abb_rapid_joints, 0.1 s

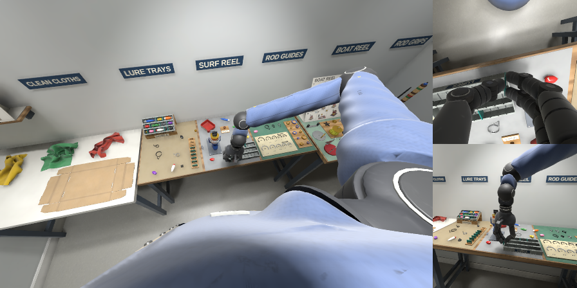R joints 74 49 -113 122 -60 -33 86, 534 -237 88, 12 3 -99, 33 94 6, 0, tips 0 -10 176, 15 10 178, -15 11 177. Torso joints 916. Head -15 56. Camera 124 -27 937, 54 -14 -83, -26 -97 0
MoveAbsJ [74.2,49.0,-113.1,122.0,-60.1,-32.8,86.2], vmax, fine, tool0;
g_MoveTo 0.0;
Set_thumb [0.0,-10.1,176.0];
Set_index [15.2,10.0,177.6];
Set_middle [-15.2,10.8,177.2];
Set_torso [915.8];
Set_head [-15.1,56.1];

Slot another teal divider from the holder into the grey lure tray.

MoveAbsJ [75.7,51.2,-113.4,118.0,-56.8,-29.4,70.3], vmax, fine, tool0;
Set_thumb [0.0,-3.0,172.5];
Set_index [15.2,3.6,174.8];
Set_middle [-15.2,4.8,174.6];
Set_head [-15.0,56.1];
